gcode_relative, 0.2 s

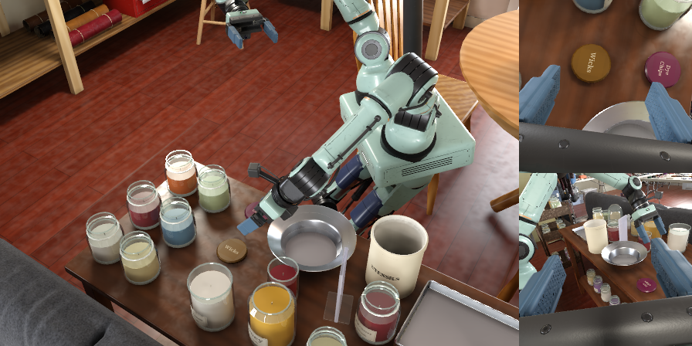R 319 -67 350, -21 98 -7, 97 22 8, 94. L 412 400 150, 45 -40 -80, -67 -74 0, 94. Camera 546 1302 1090, -12 -74 -66, -98 18 -3

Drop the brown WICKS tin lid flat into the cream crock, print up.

T2 G91 G1 X29.0 Y-13.4 Z-31.5 A0.1 B0.5 C-3.9 S93.9
